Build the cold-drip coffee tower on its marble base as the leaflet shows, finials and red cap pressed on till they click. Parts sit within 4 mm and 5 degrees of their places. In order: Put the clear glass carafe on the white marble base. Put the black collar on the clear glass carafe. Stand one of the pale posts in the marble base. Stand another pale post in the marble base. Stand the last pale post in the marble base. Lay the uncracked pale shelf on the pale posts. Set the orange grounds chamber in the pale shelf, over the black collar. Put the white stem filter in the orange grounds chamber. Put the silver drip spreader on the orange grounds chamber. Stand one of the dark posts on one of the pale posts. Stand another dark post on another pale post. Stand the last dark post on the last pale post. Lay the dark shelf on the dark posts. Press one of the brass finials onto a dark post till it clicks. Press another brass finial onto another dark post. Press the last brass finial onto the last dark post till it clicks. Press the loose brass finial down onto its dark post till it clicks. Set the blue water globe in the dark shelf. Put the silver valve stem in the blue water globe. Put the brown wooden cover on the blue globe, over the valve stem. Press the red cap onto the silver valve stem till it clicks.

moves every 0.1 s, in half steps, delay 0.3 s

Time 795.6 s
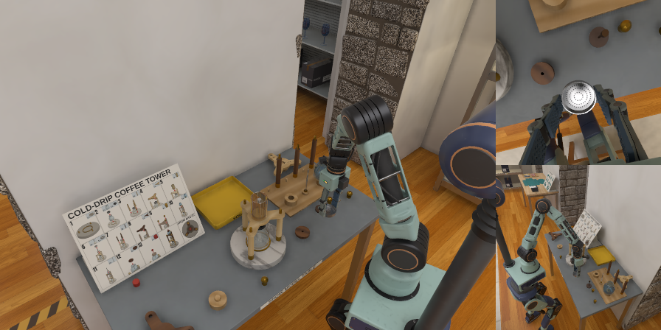C538 R571733486500600501579499561057e565604425

R421428476498496499500
R418428477498496499500
R415430477499496502500
R417432475499496502500e505496478
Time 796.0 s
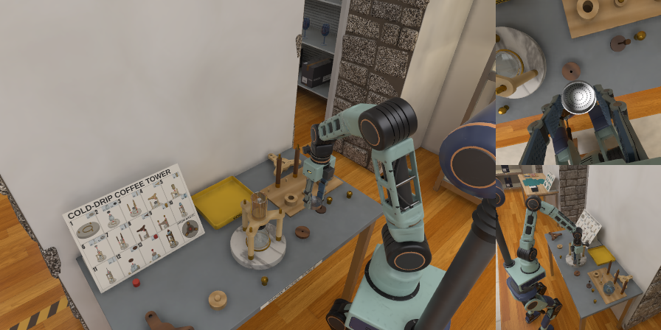C538 R554718481500600501577499564057e571598412

R417434478
R414438478500496500500
R410444477
R405456476499496502500
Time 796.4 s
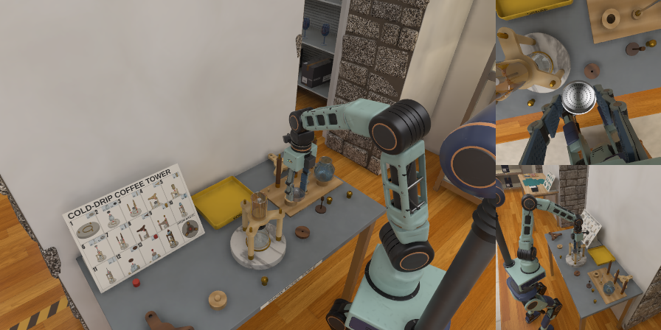C538 R537702476500600500575500566057e575596406

R401470478499496502500
R416490482500496500500
R441504487
R467506493
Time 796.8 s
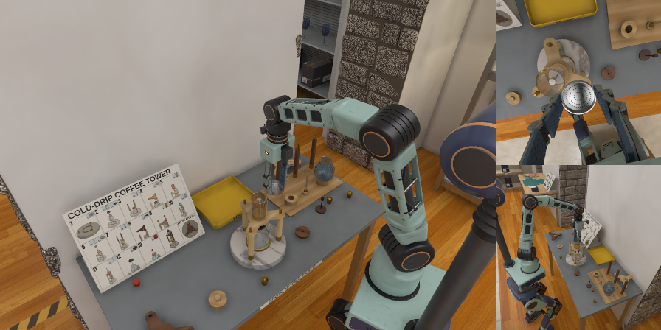C538 R517691471500600500574500568057e569598403

hold
hold
hold
R500510500
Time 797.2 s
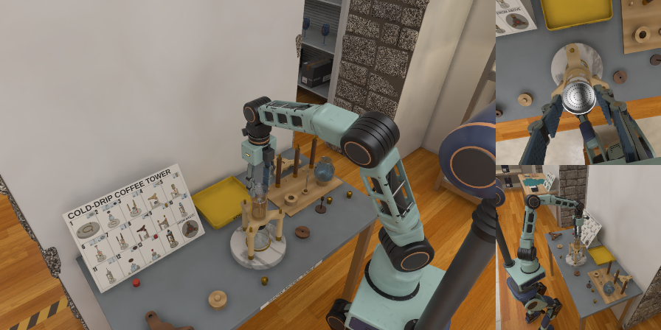C538 R506691469501600500573499569057e560602402

R502520501502500501500
R502522501506500508500
R501516498514500514500e538482482
R503510497516500516500
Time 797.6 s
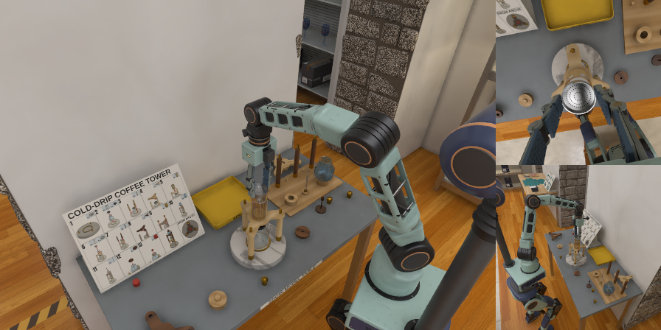C538 R506693469500600500573500569057e560602402

R502510494514498514500
R501508498509500508500
R503506500
R503504497
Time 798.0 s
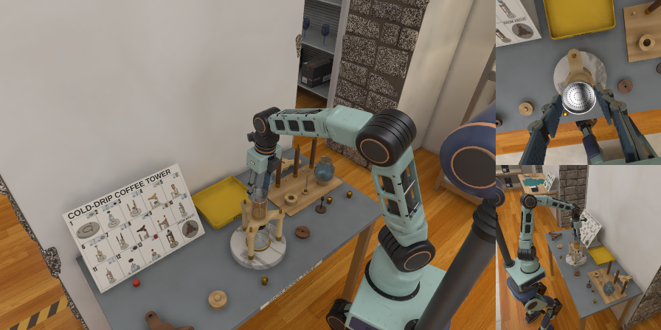C538 R506696468491599510573500569057e567599400

R504502495
R503500497
R501502498498500499500
R499502502492500494500
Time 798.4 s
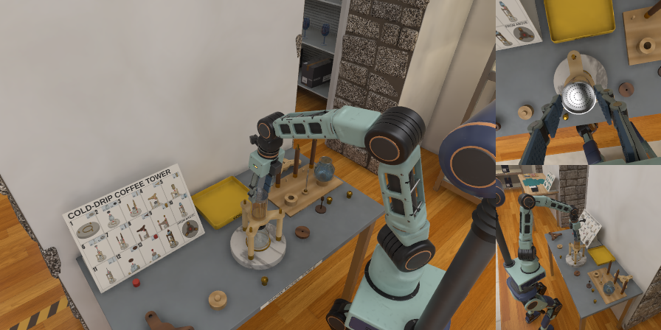C538 R507698468489599512573500569057e571597399

R496504505487500487500
R495506506484500484500
R495508503483500486500
R497506503489500491500
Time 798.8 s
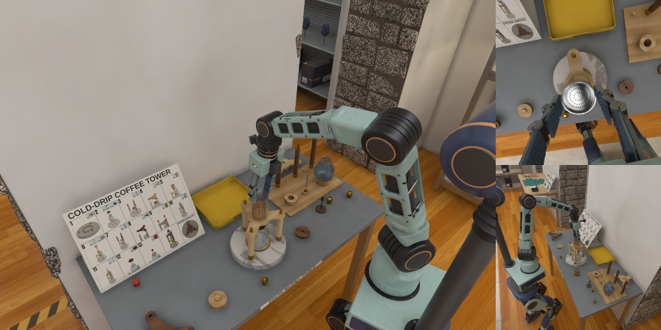C538 R507698468491599509573500569057e569598399

R497506503
hold
R500504500
hold
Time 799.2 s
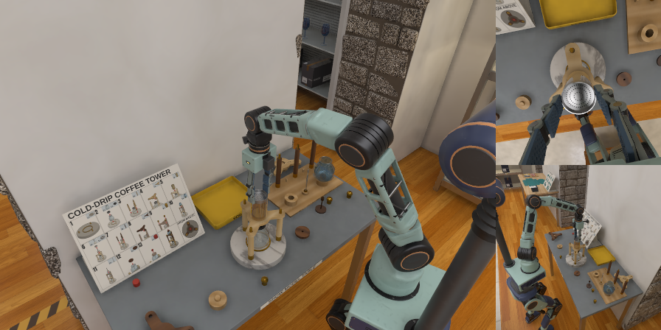C538 R506699469500600499573500569057e557603403

hold
R500504500502500501513
hold
hold
hold
